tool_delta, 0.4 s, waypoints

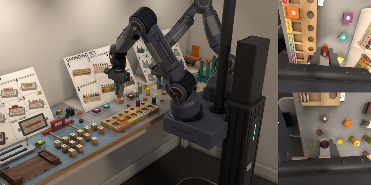R 128 756 1809, 0 100 0, -80 0 59, 24. L -96 730 1674, 0 100 0, -75 0 66, 21. Base. Camera 840, 0 40 92, 100 -1 0

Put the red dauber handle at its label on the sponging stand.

R620527490500500507476 L610456500500500500479 B500500500
